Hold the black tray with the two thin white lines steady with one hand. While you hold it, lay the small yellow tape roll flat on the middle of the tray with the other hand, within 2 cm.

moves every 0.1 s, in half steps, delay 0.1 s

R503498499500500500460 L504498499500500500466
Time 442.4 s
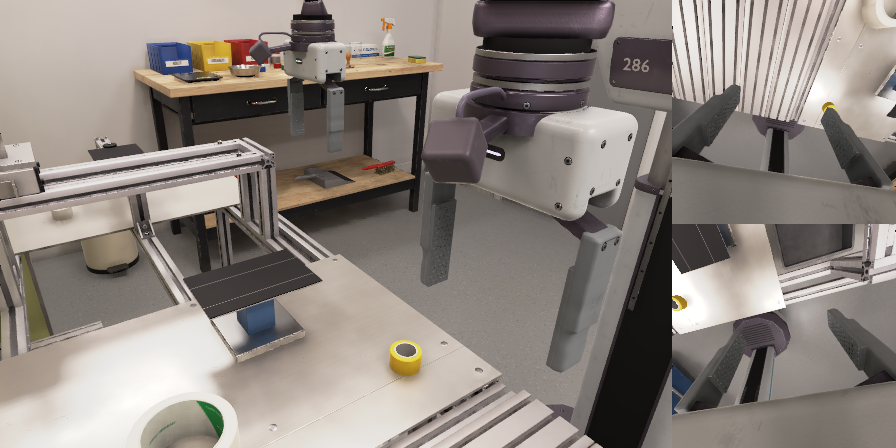C525 R493552435500600500445500584104e524443477 L530552320500600500445500584104e589471318

R502500501497502503460 L507500505499500502500
R503504503490504505460e497518533 L509504512499502504500
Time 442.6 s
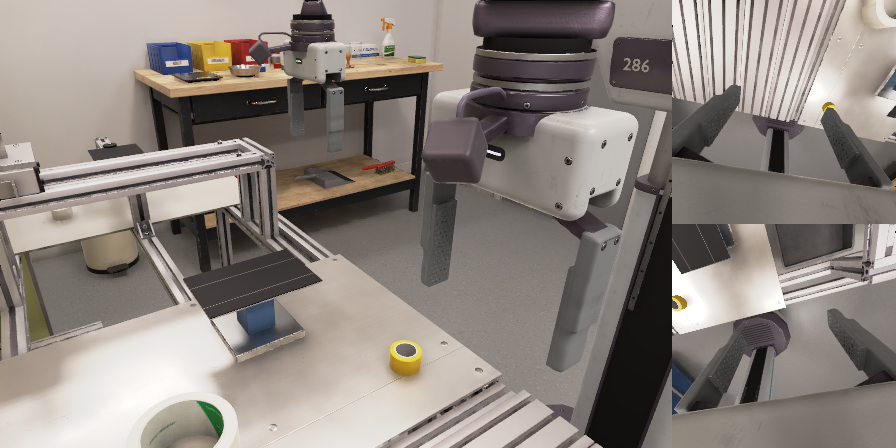C525 R493552435500600500445500584102e524443477 L530552320500600500445500584101e589471318

R504510506480508508460e496538569 L515512524498504506500e510498489
R501516509472514513460e501552596 L519518537497508508500e516492485
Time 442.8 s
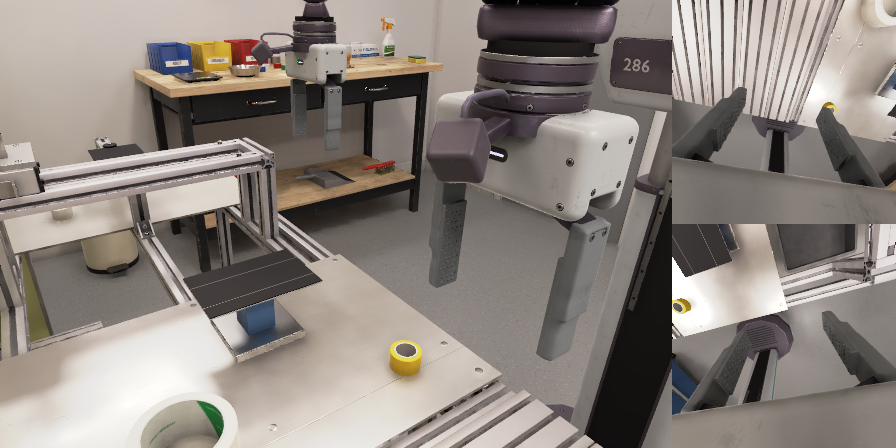C525 R493553435498600495447503585086e524444481 L531553321498600499446500584084e590471316

R499520508462518516460 L523522549498510510500e519492482
R499524508455520518461 L525526556498510512500e518504481
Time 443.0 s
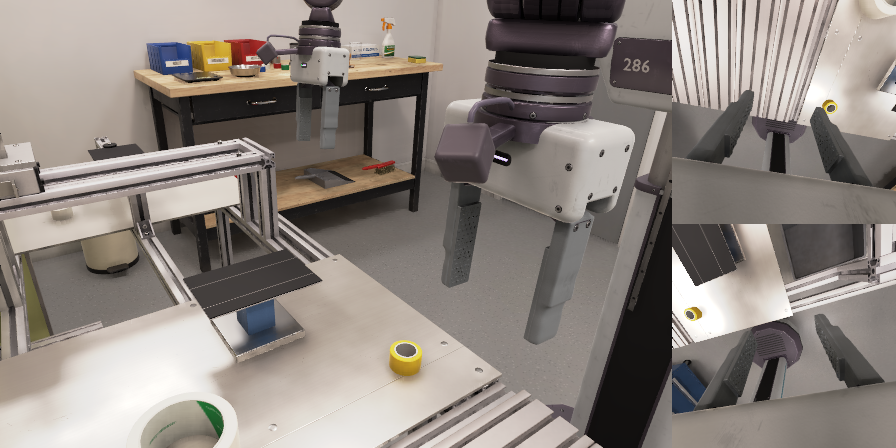C525 R493555436492598484451510587068e524449491 L532555325495600498449499586070e592470315

R499524504451522516500 L526530556497512514500e513516481
R500524500452522515500 L525532556497514514500e511522483
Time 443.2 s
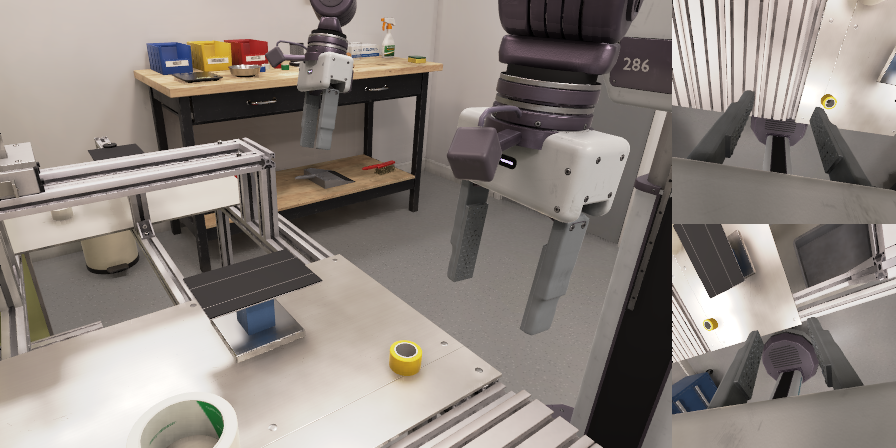C525 R493558437484593468457523587050e527458506 L535558332491600497452498588070e594469312

R499522497451520512500 L521534554499514515500e504522489
R500524494450520509500 L518536556498514516500
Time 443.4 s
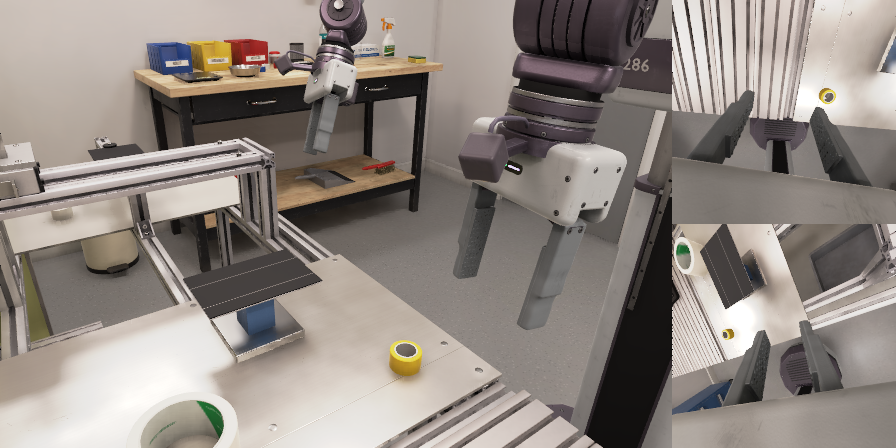C525 R492561437477586454463536585034e532470519 L537562338485599496457497590070e596471310

R501524492448520509500e587688576 L518536556496514516500
R502524490449520507500e595682549 L516538555496516518500e489542500
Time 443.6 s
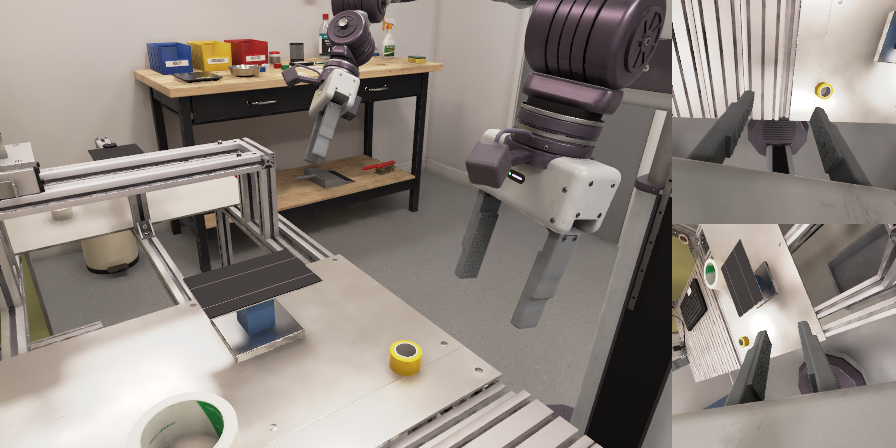C525 R492563436471575440467551580034e539488530 L539566344479598496462496592070e596474310

R502526490448520502500e593654525 L512540555495518519500e486548503
R501524479446516502500 L509542552494518521500
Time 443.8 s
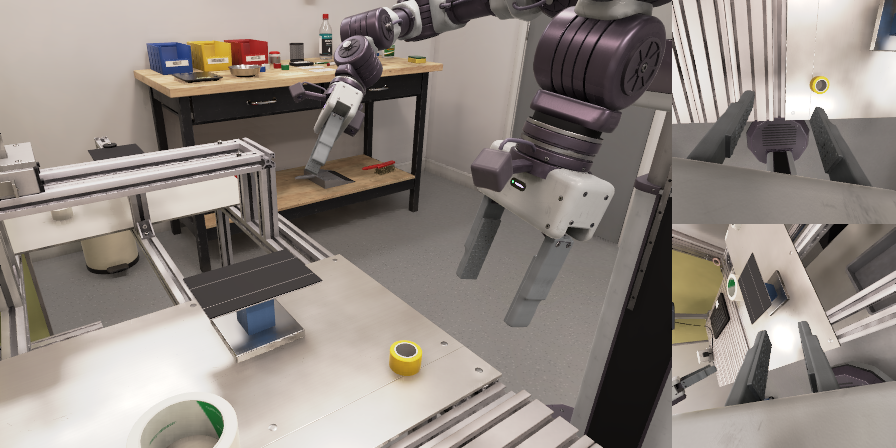C525 R491566436465562430472564571034e550508536 L540570350473596496468495595070e595477310

R501526475447514500500 L503544550494520521500
R500526470446514497500 L498546548494520521500
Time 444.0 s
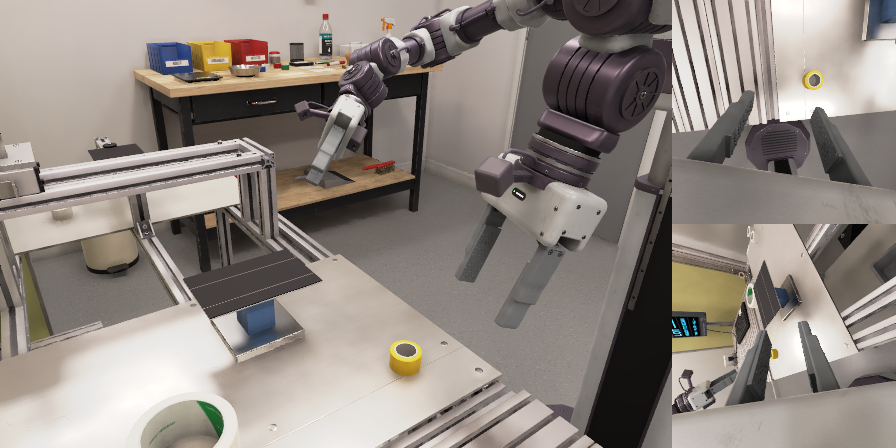C525 R491569433461548421475577559034e559522537 L540575355465594496475495597070e593482310

R501530462445512493500 L491546542494520523500
R500534453447510489500 L488544534494520523500
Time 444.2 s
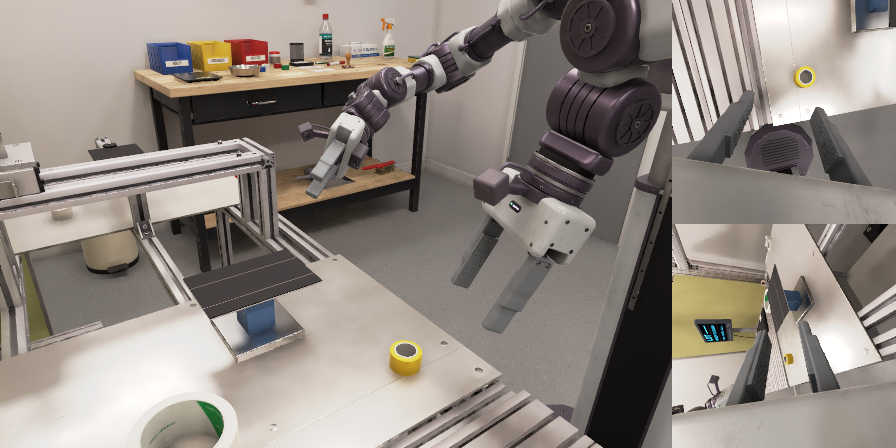C525 R491572430457532415480588543034e566535534 L539580360458591496482496598070e591488312

R501536445450508486500 L484540526496520524500
R500536441455504484500 L481536518496520522500
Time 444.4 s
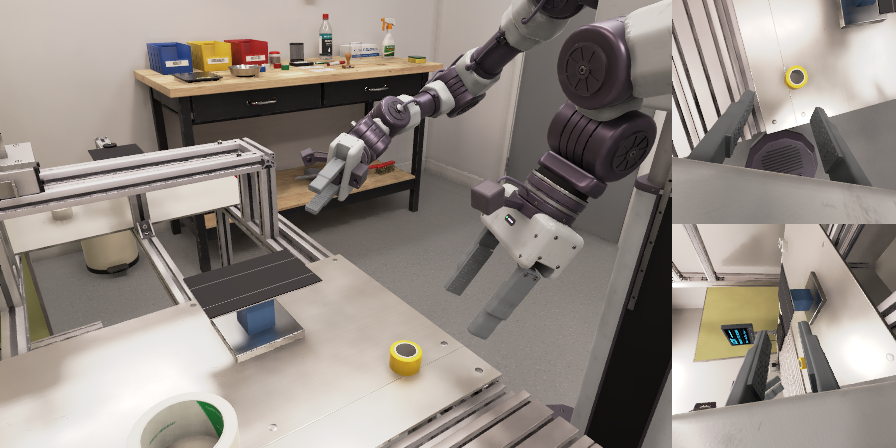C525 R491576425456517412485595526034e571547528 L538584364450587498490497599070e590494313

R502532441465502485500 L481530512496516518500e517550487
R500528447476502485500 L481524506497512514500e516534491
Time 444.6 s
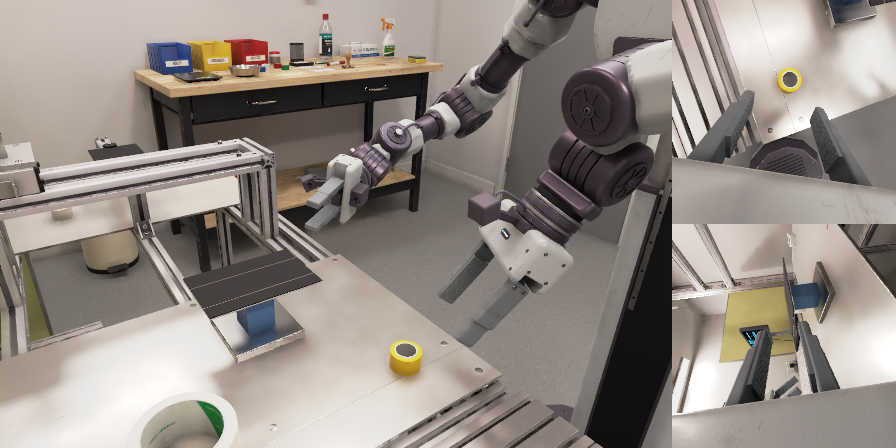C525 R490580418455506411491599511034e574557519 L535588366444583500497498600070e592501311

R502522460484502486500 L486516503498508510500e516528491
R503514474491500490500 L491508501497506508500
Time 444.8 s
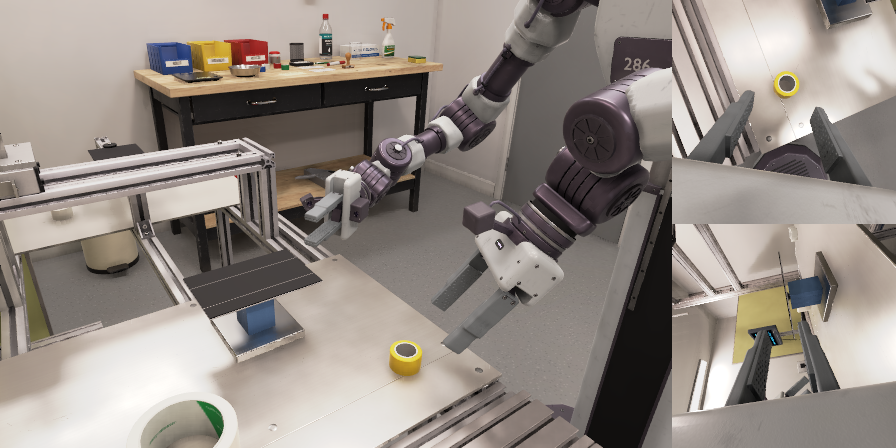C525 R490583413455501411497600503034e574562512 L533591366440580501501499600070e593505311

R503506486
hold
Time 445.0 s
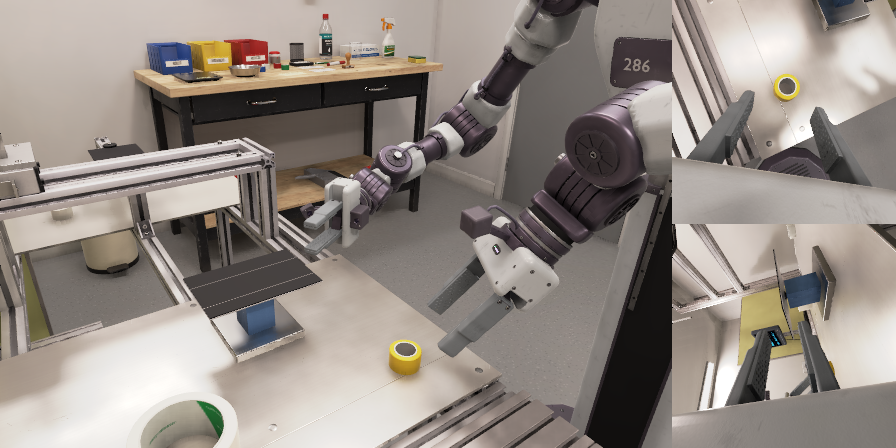C525 R490585411455500411500600500034e574564509 L532592366439579501503500600070e594507310

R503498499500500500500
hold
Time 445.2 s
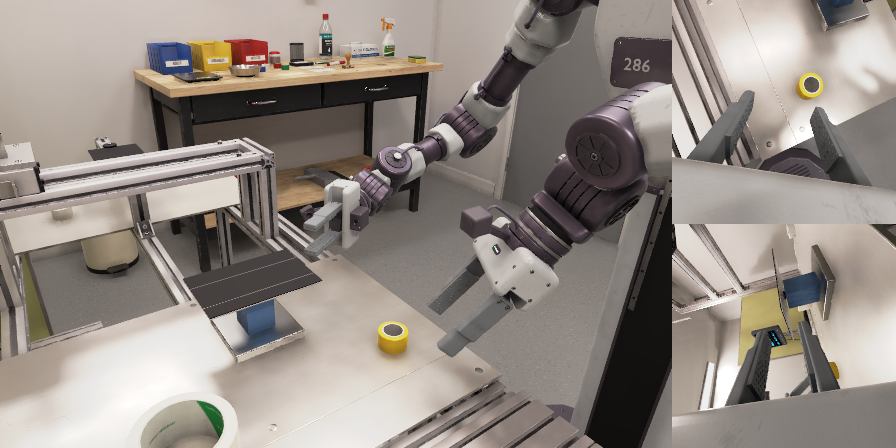C525 R490585410455500411500600500034e574565508 L532592366439579502503500600070e594507310

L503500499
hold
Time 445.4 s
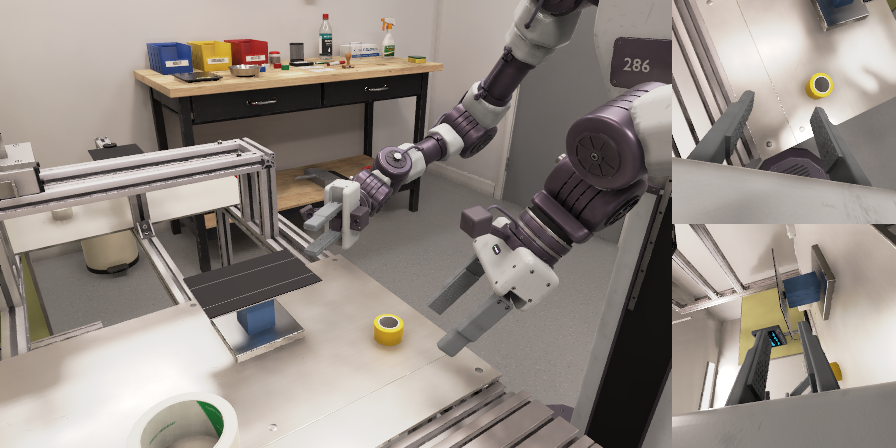C525 R490585410455500411500600500034e574565508 L532592366439579502503500600070e594507310

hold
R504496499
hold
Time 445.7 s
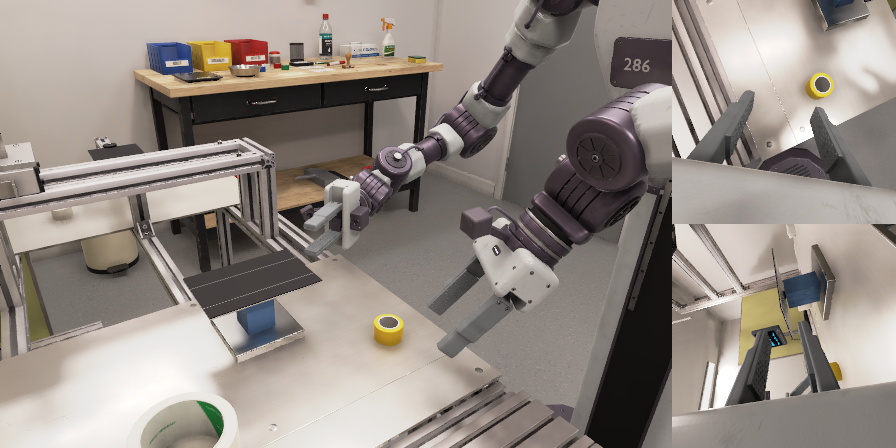C525 R490585410455500411500600500034e574565508 L532592366439579502503500600070e595507310

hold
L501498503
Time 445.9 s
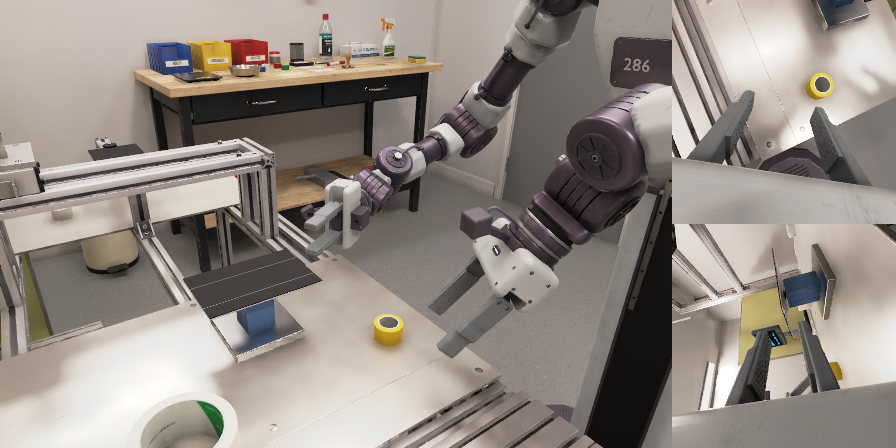C525 R491585410455500411500600500034e574565509 L532592366439579502503500600070e595507310

R498498493 L495496513
R492498487 L486494527
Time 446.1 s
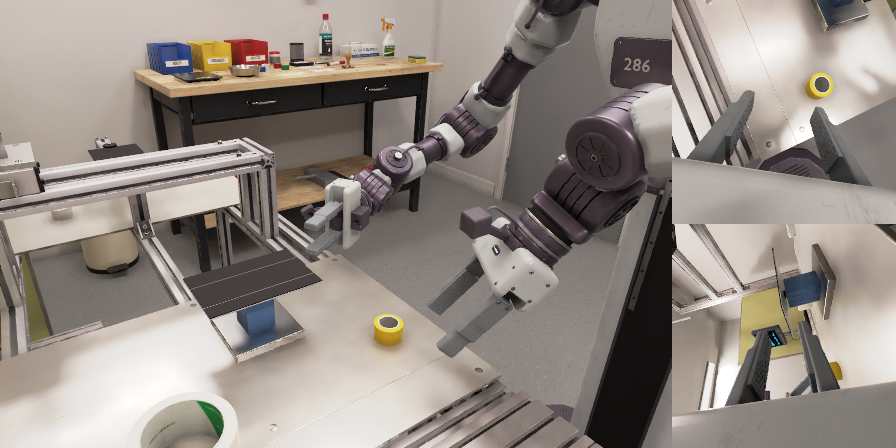C525 R491585410455500411500600500034e574565509 L532592367439579502503500600070e594507310

R487498476 L474494542
R485498471 L466498554e454504549
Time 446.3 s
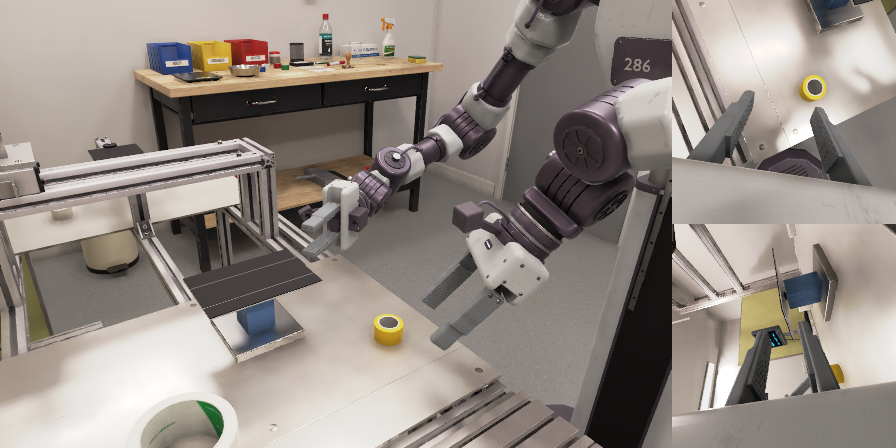C525 R489585408455500411500600500034e573565507 L530591370439579502503500600070e592508312

R482498468 L464512553e458512553
R483498466 L465524545e468522546
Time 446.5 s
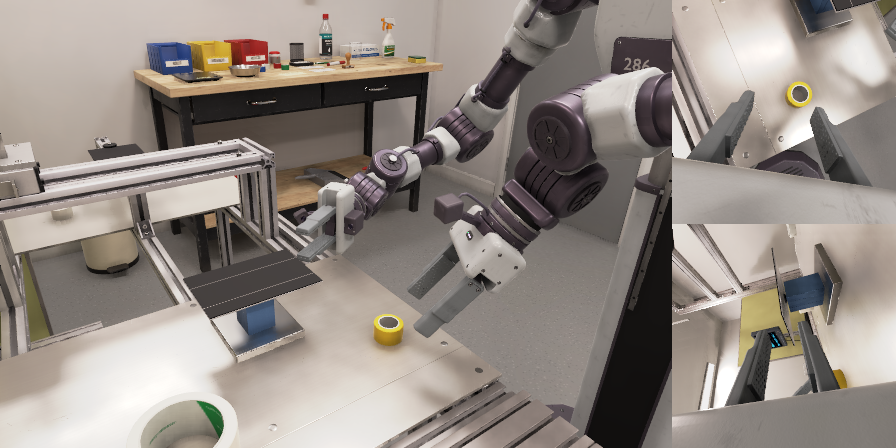C525 R487584405455500411500600500034e571566505 L525591376439579502503500600070e587508318

R484498467 L473540528e484534532
R487496472 L479544511e495532519
